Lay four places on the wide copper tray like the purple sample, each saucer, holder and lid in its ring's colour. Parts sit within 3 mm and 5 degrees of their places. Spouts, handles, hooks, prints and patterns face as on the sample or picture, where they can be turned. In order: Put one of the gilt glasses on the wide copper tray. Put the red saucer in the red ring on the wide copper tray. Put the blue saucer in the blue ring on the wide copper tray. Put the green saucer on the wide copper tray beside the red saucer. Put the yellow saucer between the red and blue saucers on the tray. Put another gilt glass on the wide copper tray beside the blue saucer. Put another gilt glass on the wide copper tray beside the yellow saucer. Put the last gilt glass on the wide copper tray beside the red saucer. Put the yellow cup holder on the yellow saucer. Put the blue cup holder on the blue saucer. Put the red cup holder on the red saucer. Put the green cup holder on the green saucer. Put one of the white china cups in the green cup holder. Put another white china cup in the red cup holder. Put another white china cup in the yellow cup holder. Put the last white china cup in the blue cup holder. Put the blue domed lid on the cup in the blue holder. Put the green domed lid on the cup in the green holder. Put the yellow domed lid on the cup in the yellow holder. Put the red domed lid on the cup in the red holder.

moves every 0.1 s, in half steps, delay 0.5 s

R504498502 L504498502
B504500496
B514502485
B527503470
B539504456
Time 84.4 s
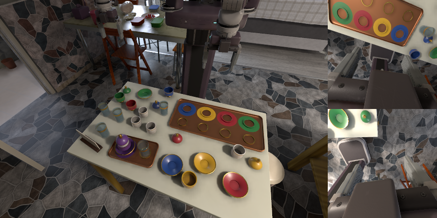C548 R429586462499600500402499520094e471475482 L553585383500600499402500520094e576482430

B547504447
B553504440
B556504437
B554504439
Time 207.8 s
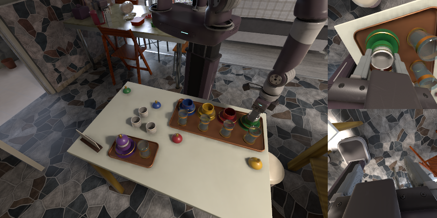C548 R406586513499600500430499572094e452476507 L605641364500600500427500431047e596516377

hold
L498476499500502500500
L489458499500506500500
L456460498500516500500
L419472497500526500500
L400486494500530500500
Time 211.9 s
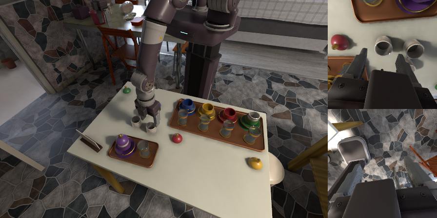C548 R405586513499600500430499572094e452476507 L482636356500600500415500552066e508520382

L503530499
L504522500
L502510501
L502502501
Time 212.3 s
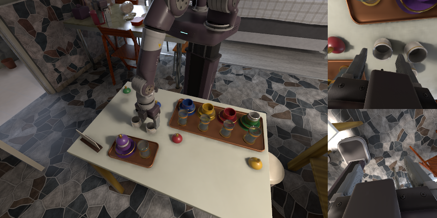C548 R405586513499600500430499572094e452476507 L481643356500600501415500552066e507525381

hold
hold
L502498501500500500472
hold
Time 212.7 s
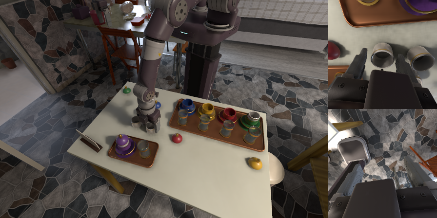C548 R405586513499600500430499572094e452476507 L482649356500600501415500552066e507531380

hold
hold
hold
hold
L503476499500496500500
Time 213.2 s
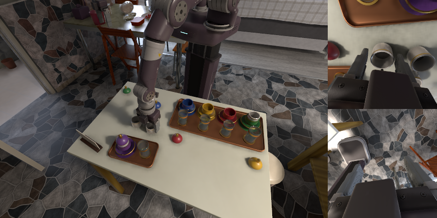C548 R405586513499600500430499572094e452476507 L481649356500600500415500552048e507532381

L506452501500492500500
L521430504500484500500
L541420508500476500500
L564424510500474500500
L585440514501472498500
L597460516501472498500
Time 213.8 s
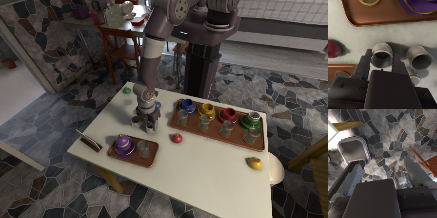C548 R405586513499600500430499572094e452476507 L481646356500600500414500550047e507530381

L604476517501472498500
L607486519501470498500
L607490519501470498500
L607492519501472498500
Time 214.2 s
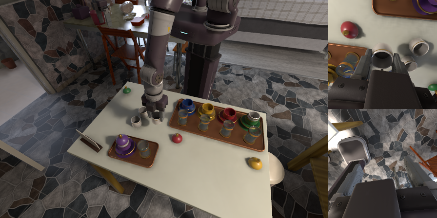C548 R405586513499600500430499572094e452476507 L492630358499600499406499535047e512513382

L607492519501472498500
L609492520501472498500
L607492519500472500500
Re500498500 L607492519500470500500e583490500
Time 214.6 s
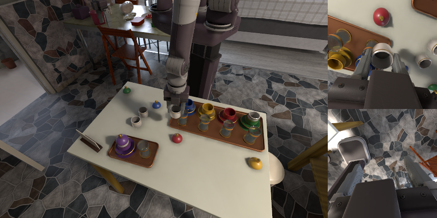C548 R405586513499600500430499572094e452476507 L514625361499600500401499513047e525502380

L606494521500470500500e587494506
L608496522500472500500
L606498521502472501500
L601504518502472501500
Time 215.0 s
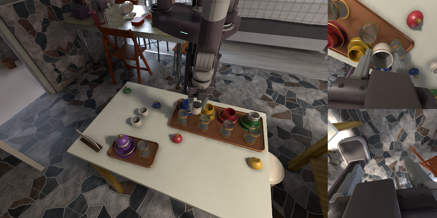C548 R405586513499600500430499572094e452476507 L537623365500600500400500492047e539498377

L590512517500474500500
L569520510500480500500
L542522506500486500500
L519514503500492500500
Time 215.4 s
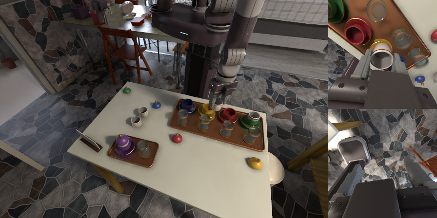C548 R406586513499600500430499572094e452476507 L558622368500600499404500473047e558496378

L504504500e494510529
Le492504529
Le490504529
Le492504529
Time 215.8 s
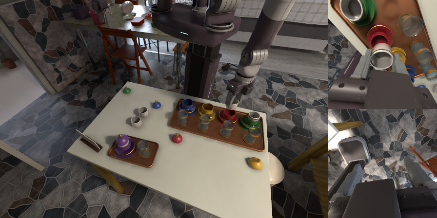C548 R406585513499600500430499572094e452476507 L577625372500600500410500456047e576499378

Le493504528
hold
hold
L501516503
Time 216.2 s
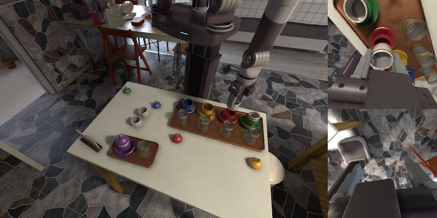C548 R406586513499600500430499572094e452476507 L580627372500600500412500453047e578501378

Re500502500 L501532503e508532475
L502534501
L500528500
L500528500
L501530503
L501528503
L499522502
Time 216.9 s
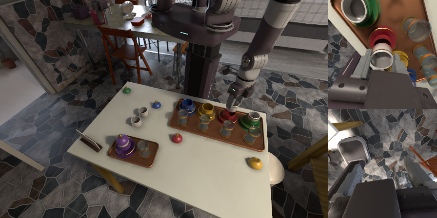C548 R406586513499600500430499572094e452476507 L580630372500600500412500453047e579504375

L500512500
hold
hold
hold
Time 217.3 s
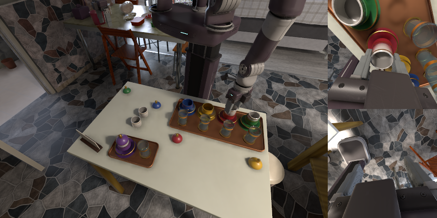C548 R406586513499600500430499572094e452476507 L580638372500600500412500453047e580511372

hold
hold
L499498502
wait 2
L500500500
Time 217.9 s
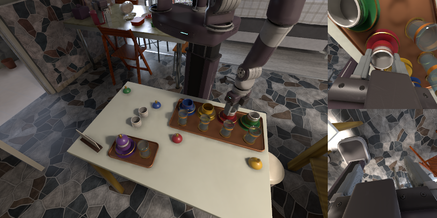C548 R406586513499600500430499572094e452476507 L580641372500600500412500453047e580514371

hold
L500498500500500500520
hold
hold
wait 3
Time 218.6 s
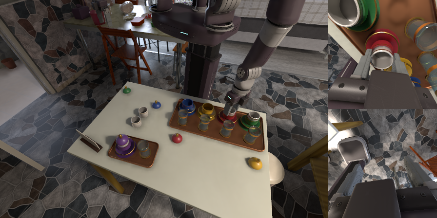C548 R406586513499600500430499572094e452476507 L579641372500600500412500453047e580514371

L499478502
L493460501500504500500
L461462498500514500500
L425472498500524500500
L403484496500530500500
L397494495500530500500
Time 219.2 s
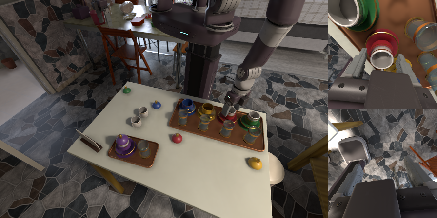C548 R406586513499600500430499572094e452476507 L579640372500600500412500453067e580514371

L397498495500530500500
L399500496501532503500
L399500496501532503500
L400498494499530502500
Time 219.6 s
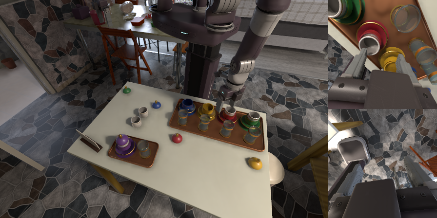C548 R406585513499600500430499572094e452476507 L570634372500600500408500462067e570507372

Re500498500 L400500494499530502500e425504533
L400500494499532502500e432508532
Re500498500 L398500493500532500500e432508528
L395500494500532500500
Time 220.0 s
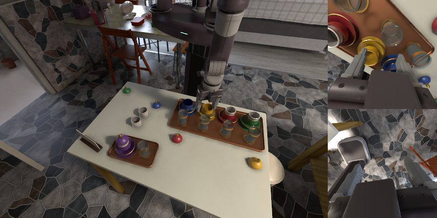C548 R405586513499600500430499572094e452476507 L544633370501600501401501487067e547506373

L395498494501532503500
L395498494501532503500
L395500494501530503500
L395500494501530503500
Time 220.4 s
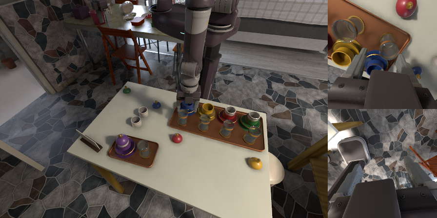C548 R405586513499600500430499572094e452476507 L525633369500600500400500507067e530507379

L395500494501532503500
L396500492501532503500
L401502492499530502500
L409506494499526502500
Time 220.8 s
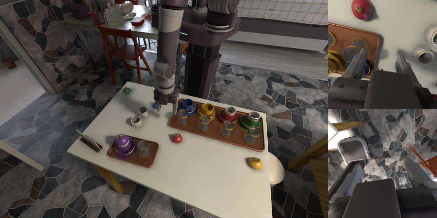C548 R405586513499600500430499572094e452476507 L498632368501600500406501534067e516510385

L432516497501522503500
L458520499501516503500
L481514497499508502500
hold
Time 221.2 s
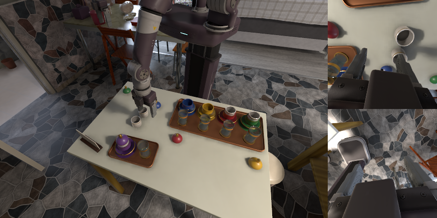C548 R405586513499600500430499572094e452476507 L475633366501600500416500555067e506516389

hold
hold
hold
hold
